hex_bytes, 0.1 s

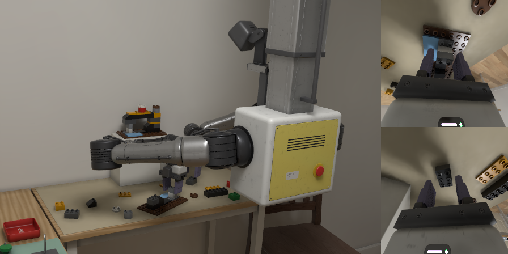R 39 686 1941, 0 100 0, 89 0 -46, 45. L -35 683 1745, 0 100 -1, 81 0 -58, 43. Base. Camera 734, 1 24 97, 100 -5 0

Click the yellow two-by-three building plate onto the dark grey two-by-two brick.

8008008008008008008597EA7D47AC7FB80483E89F800800800
